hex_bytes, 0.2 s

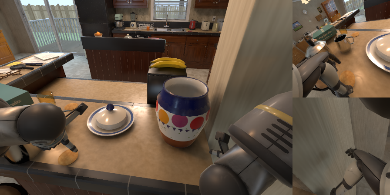R 252 351 251, 16 58 80, 98 0 -20, 81, tips 12 -31 89, 17 110 90, 3 111 91, -11 111 88, -26 105 70. L -242 358 294, 14 97 19, 87 -3 -49, 47, tips 13 2 103, 12 -80 104, 5 -36 62, -8 -34 56, -18 -33 50. Camera 1525, 0 55 84, 100 0 0

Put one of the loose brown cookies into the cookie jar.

8008008008008008000008008008008008008008008008008008008008008008007797FF8928C483B64C691800800800800800800800800800800800800800800800
